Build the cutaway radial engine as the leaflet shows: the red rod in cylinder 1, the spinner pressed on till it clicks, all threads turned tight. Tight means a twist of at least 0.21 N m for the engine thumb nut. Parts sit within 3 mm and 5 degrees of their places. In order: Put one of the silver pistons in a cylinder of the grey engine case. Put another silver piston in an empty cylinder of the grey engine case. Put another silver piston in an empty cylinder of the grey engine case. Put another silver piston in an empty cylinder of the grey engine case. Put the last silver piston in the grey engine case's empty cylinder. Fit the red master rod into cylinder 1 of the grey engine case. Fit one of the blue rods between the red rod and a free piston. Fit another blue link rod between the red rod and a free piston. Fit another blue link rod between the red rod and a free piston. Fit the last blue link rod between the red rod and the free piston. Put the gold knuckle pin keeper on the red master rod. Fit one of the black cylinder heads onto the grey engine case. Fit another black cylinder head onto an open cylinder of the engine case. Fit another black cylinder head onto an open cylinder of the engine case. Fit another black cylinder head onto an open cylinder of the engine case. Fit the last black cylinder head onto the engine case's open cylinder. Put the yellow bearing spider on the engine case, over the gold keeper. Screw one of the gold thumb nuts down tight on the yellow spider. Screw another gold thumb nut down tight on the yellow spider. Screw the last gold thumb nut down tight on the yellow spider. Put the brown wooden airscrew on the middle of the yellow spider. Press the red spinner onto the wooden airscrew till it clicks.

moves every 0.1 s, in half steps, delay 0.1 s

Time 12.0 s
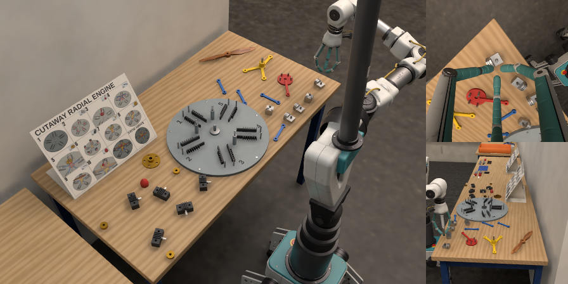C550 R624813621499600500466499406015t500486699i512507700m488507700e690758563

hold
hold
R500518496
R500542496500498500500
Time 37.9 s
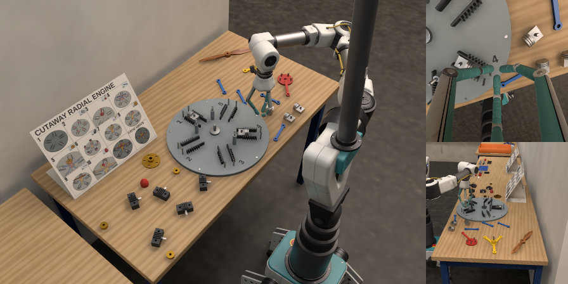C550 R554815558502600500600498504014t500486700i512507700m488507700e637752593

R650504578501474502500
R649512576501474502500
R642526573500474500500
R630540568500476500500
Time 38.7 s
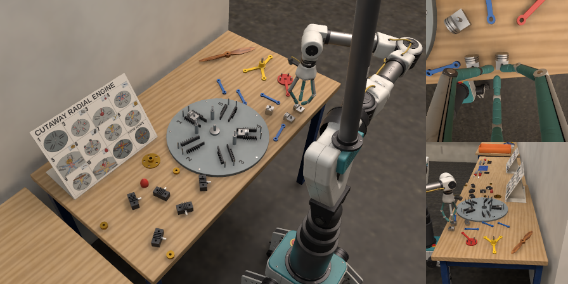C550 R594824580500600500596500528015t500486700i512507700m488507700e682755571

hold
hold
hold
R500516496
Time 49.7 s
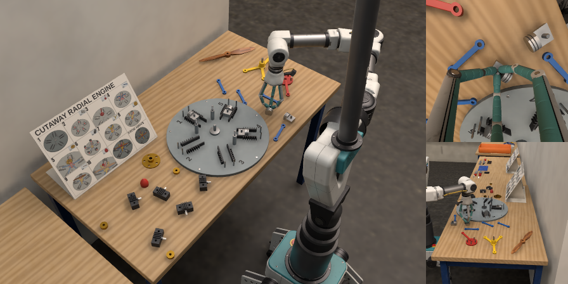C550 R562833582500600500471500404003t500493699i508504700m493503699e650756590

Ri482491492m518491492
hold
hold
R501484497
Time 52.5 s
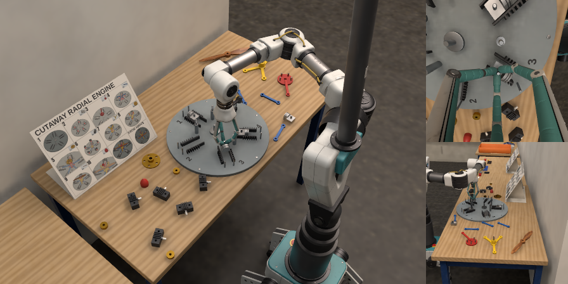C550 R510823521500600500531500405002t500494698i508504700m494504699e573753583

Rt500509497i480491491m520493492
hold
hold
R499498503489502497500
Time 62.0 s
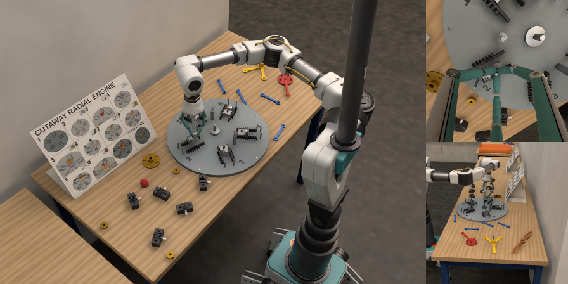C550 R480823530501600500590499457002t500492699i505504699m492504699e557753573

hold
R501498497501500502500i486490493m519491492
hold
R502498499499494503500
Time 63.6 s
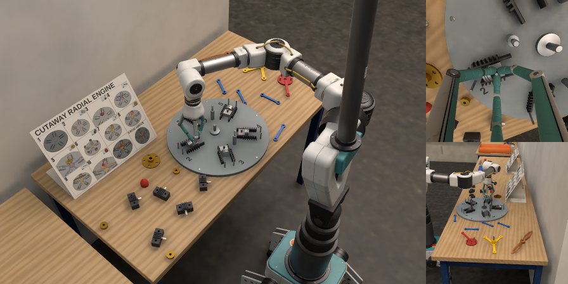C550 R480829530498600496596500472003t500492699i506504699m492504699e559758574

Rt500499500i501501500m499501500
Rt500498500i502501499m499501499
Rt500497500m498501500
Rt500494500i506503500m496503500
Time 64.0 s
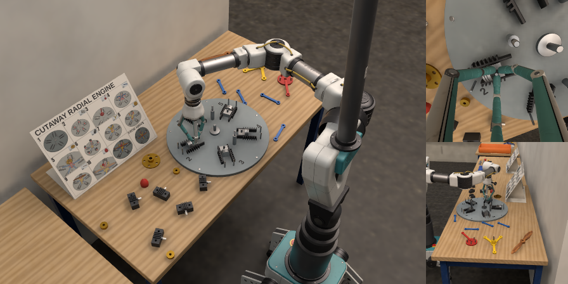C550 R480829530498600496596500472008t500490699i508505699m490505699e559758574

Rt500494500
Rt500496501
hold
hold
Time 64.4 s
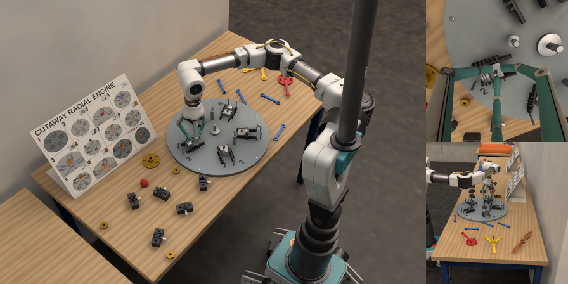C550 R480829530498600496596500472019t500483700i513508699m486508699e559758574

hold
R497496495505516497500
R495492491509532495500t500503500i498499500m502498500
R495492491509532495500t500505500i496498500m504497500
Rt500505500
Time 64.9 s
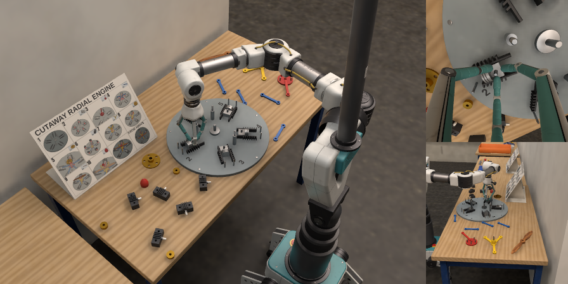C550 R479829529500600499592500460014t500486700i512507699m488507699e557756573

Rt500505500i496498500m504498500
Rt500505500i496498500m504498500
Rt500505500i496498500m504498500
Rt500500499i496498500m501500500
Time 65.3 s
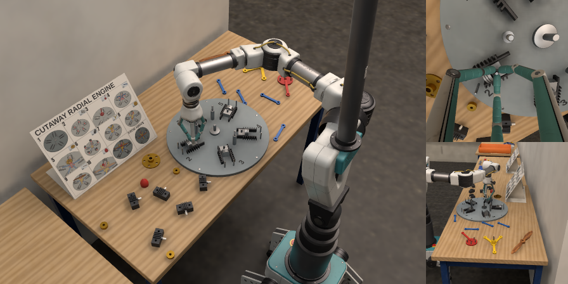C550 R479829529500600500590500457005t500491700i508505700m491505700e557756572

Rt500504498i497498498m504497498
Rt500509497i491494496m511493495
Rt500511497i489493495m514492494
hold
Rm513491494
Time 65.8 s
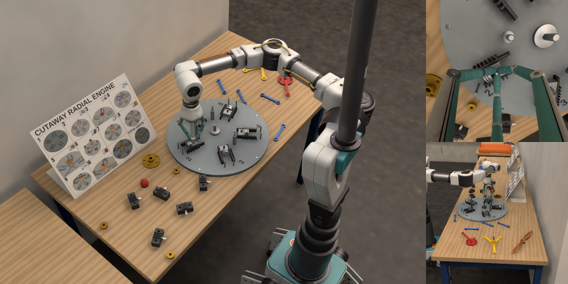C550 R479829529500600500590500457003t500493699i506504699m492505700e557756572

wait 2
R504498498
R504498498501502502500
hold
R502498499t500507498i492496497m509493496
Rt500502499i497499499m503498499
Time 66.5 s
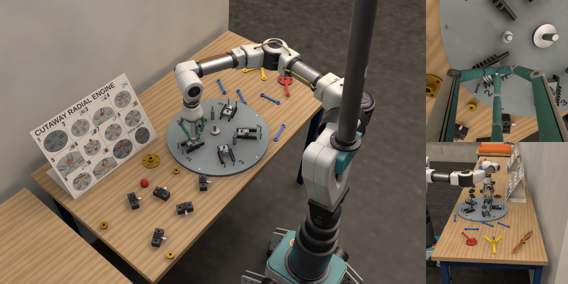C550 R479829529500600500590500457003t500493699i506504699m492505699e557756573

Rt500499500i501500500m499500500
Rt500499500i501500500m499501500
Rt500498500i502501500m499501500
Rt500498500i502501500m498501500
Rt500494500i505503500m496502500
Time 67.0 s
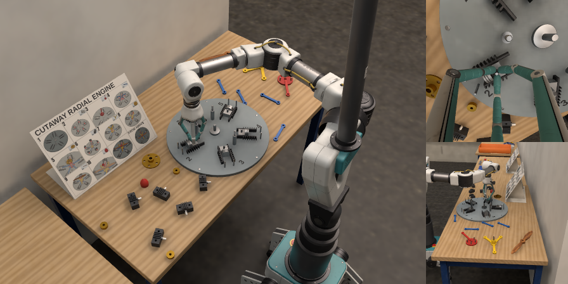C550 R479829530500600500590500456008t500490699i508505699m490506700e557756573

Ri505503500
Rt500496500
Ri502501500
hold
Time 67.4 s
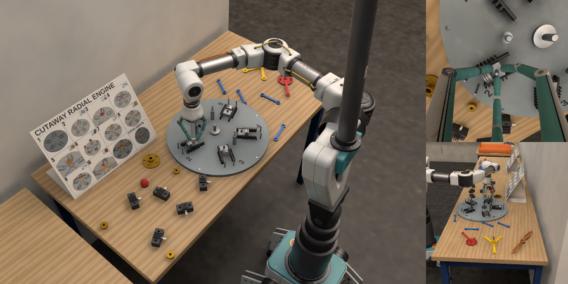C550 R479829530500600500590500456019t500484700i514508699m487508700e557756573

hold
R501482497t500495500i505503500m495502500
R504464498t500489500i509505500m490505500
R510434506500498500500t500485500i513508500m486507500
R524412519500496500500t500483500i515508500m485509500
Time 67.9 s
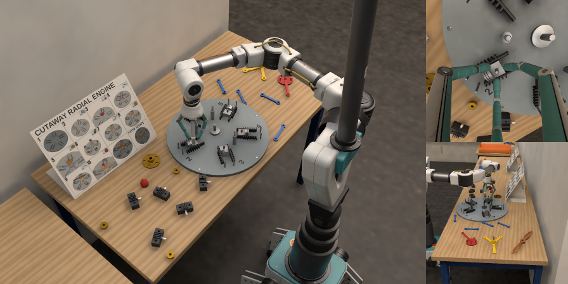C550 R480825530500600500590501457040t500473700i522513699m477513700e558754573

R545406541500490500500t500483500i515509500m485509500
R569414563500484500500t500484500i514508500m486508500
R590438585499478498500t500490500
R604460598501474497500i505503500
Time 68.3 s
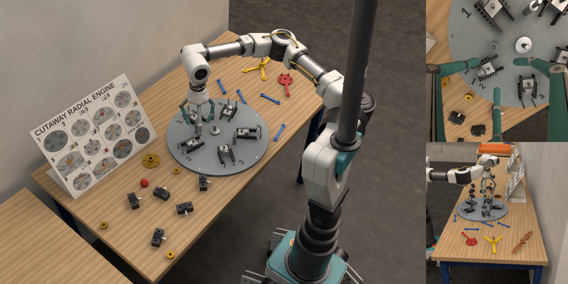C550 R489811538499600500593501463080t500453700i540523699m460523700e568748580

R610478606501470497500
R613488607502468499500
R614496609500468500500e637504550
R614498609500468500500
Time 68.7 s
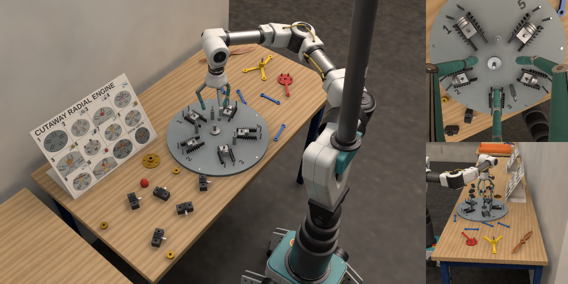C550 R506809556499600500598501480083t500452700i541524699m459524700e588748590

R612498610501468497500
R614498609501468497500
R612498610501468497500
R614498609502470499500
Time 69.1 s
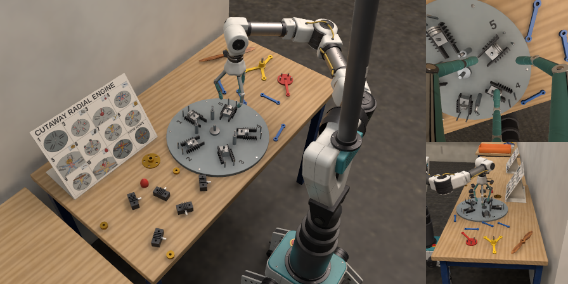C550 R522809572500600500600500495083t500452700i541524699m459524700e605749594

R614496609502468499500
R614496609502468499500
R614496609500468500500
R614498609500468500500
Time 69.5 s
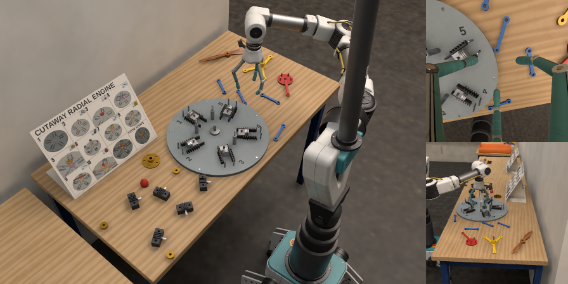C550 R543809592499600500599501515083t500452700i541524699m459524700e630751594

R614502609502468499500e603502480
R614506609502468499500
R611512608502468499500
R611518608502470499500
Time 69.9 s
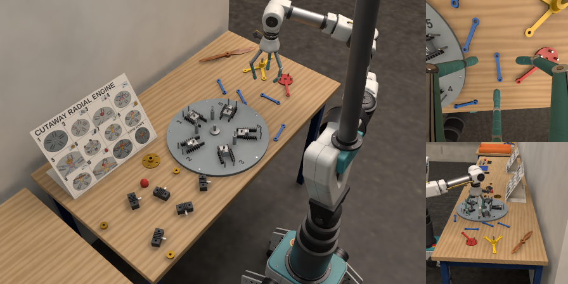C550 R561810610499600500595501532083t500452700i541524699m459524700e647752591

R609530604502470499500
R604542598502472499500
R590560585502478499500
R571572568502484499500
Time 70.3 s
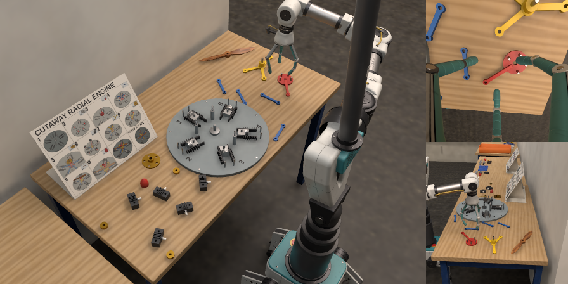C550 R577816626499600500589501546083t500452700i541524699m458524700e657754587

R547576545
R528568526502494499500
R512546509
R505524502
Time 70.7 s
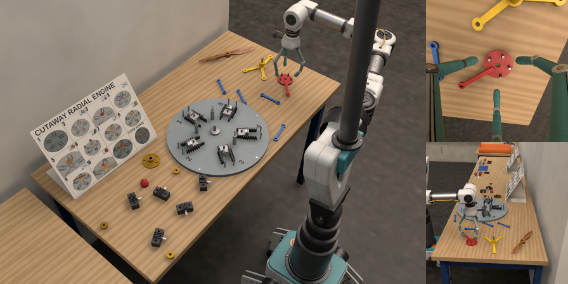C550 R583827632500600500587500550083t500452700i541524699m458524700e660756586

hold
hold
hold
R500510496
R500526496
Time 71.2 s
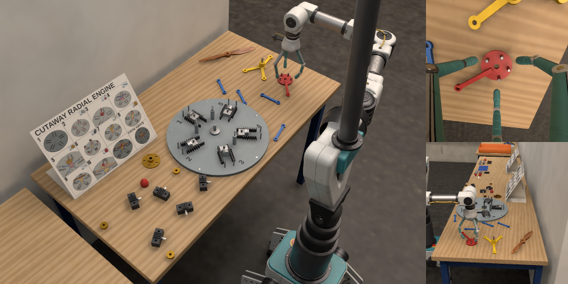C550 R584829633500600500587500550083t500452700i541524699m458524700e660756586

R500538496
R500540496
R498534496
R500524496
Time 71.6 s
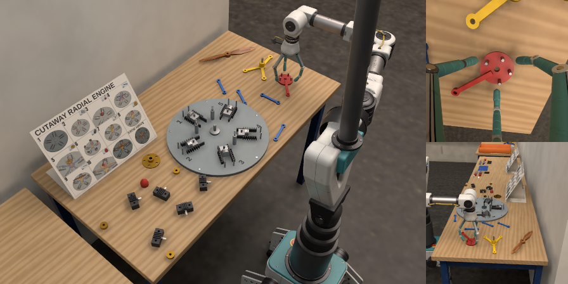C550 R584834633500600500587500550083t500452700i541524699m458524700e660757586

hold
R501504497
hold
Rt500505500i496497500m504498500
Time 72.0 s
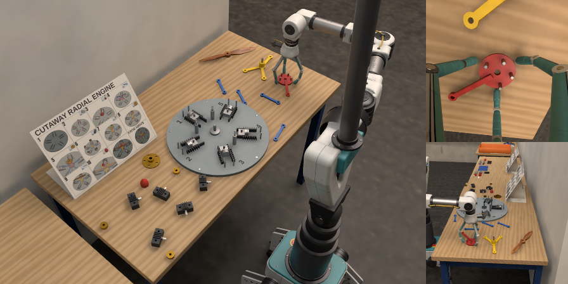C550 R584837633500600500587500550083t500452700i541524699m459524700e660757586

hold
Rt500505500i496497500
Rt500505500i496498500m504498500
Rt500505500i495498500m505498500
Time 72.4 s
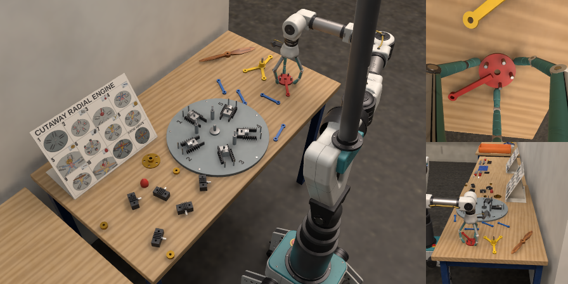C550 R584837633500600500587500550074t500458700i537521700m460523700e660757586

Rt500505500i500501500
Rt500505500i501501500m504498500
Rt500500499m504497500
Rt500499500m504497500
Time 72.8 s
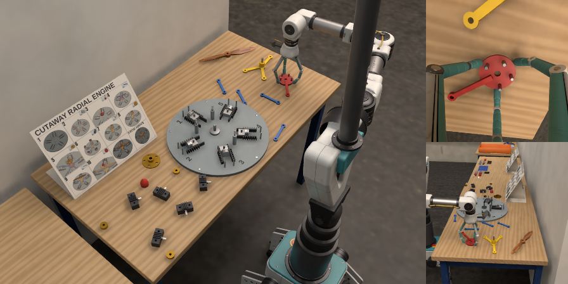C550 R584837632500600500587500550070t500462699i537522700m463522699e660757586

Rt500498500
Rm504497500
Rm504497500
Rm501500500
Rt500507499i492495499m508496499
Rt500513497i484490497m516491497
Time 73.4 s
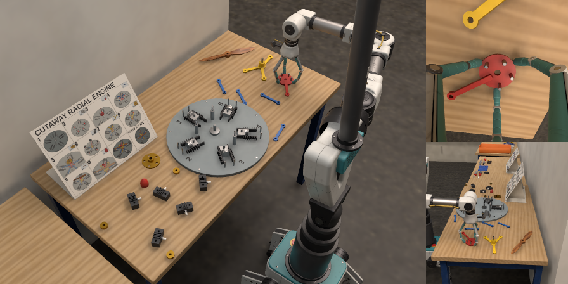C550 R584837633500600500587500550068t500461699i536521699m465520699e660757586

Rt500518496i478487495m523487495
hold
Rt500515497
Rm522487495
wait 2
R501484497
R500468496
R492434490501506502500i479490496m522486495
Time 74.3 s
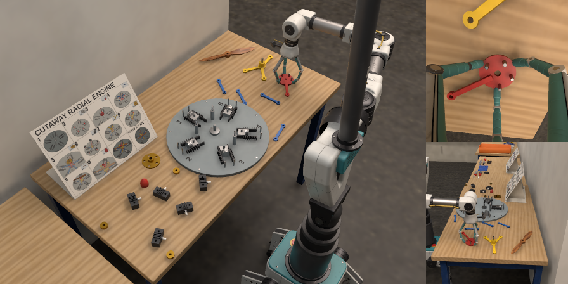C550 R584837632500600500587500550064t500464699i534520699m465520699e660757586

R484406479500514500500
R465390462500532500500
R447392440500548500500
R424406419500566500500e458484519
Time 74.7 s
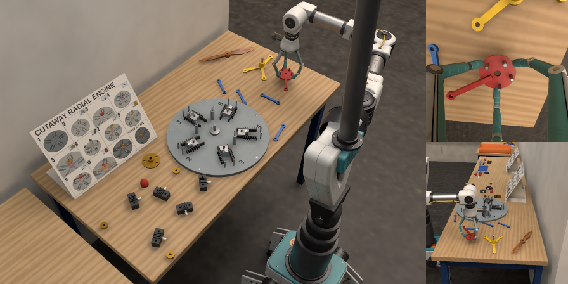C550 R581824629500600500591500541064t500464699i534521699m465520699e659755586

R407422400500580500500e448482522
R393440388498588501500e434484525
R387456381498594501500m523488495e423486526
R385470376498594501500e410490527
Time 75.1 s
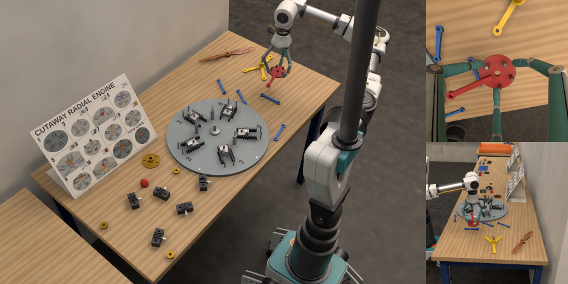C550 R566812614500600501600500500064t500464699i533521699m465520699e649753590

R385482376500596500500e400492525
R382490375498596501500e393494522
R382494375498596501500e389492517
R384496374498596501500e381490512
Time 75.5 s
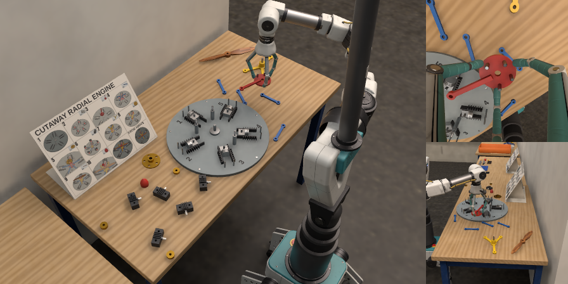C550 R547809595500600501586500450064t500464699i534521699m465520699e632751594

R384498374498596501500
R384500374498596501500
R384504374498594501500
R384510374498594501500
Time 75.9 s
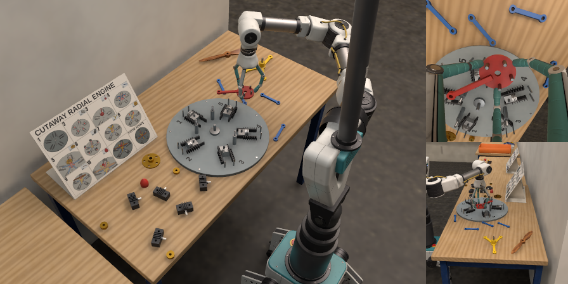C550 R528809576500600500550500413064t500464699i534521699m465520699e611749594

R384516376500592500500
R387528382500582500500e369502469
R398540392501566502500
R424550416499544503500
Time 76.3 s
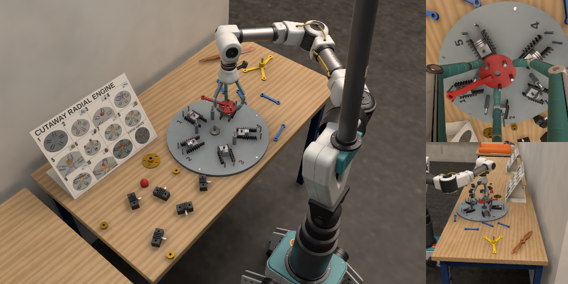C550 R512812559501600500508500400064t500464699i534521699m465520699e593750591

R451554445499524503500
R477540471
hold
hold
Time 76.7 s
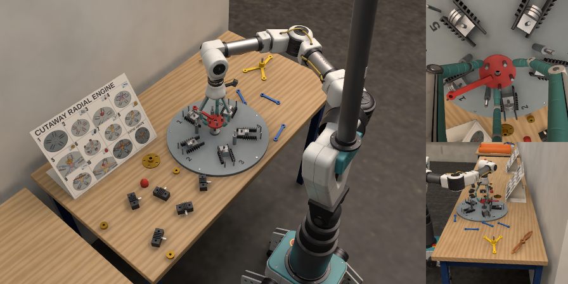C550 R501821548500600500489500401064t500464699i534521699m465520699e581753587

hold
hold
R500502500
R500508500
R500514500
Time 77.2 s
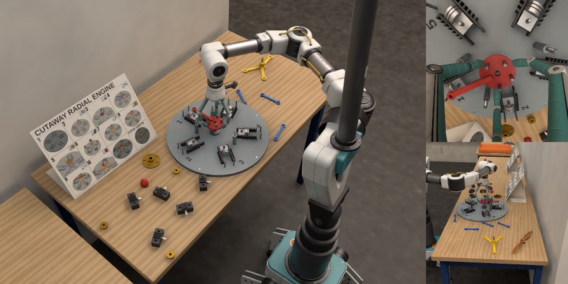C550 R501822548500600499489499401064t500464699i534521699m465520699e581753587

R501518497
hold
R501506497
Ri479490495
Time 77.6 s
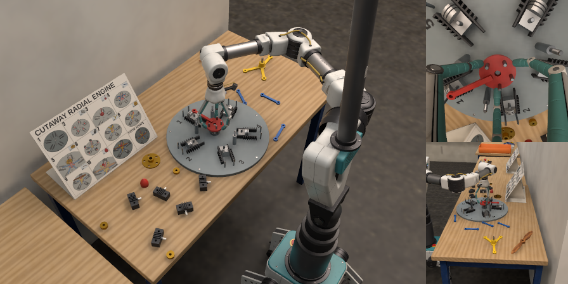C550 R501825548500600499489499401064t500464699i534521699m465520699e581754587

Rt499514498
hold
hold
R501504497
R500512496
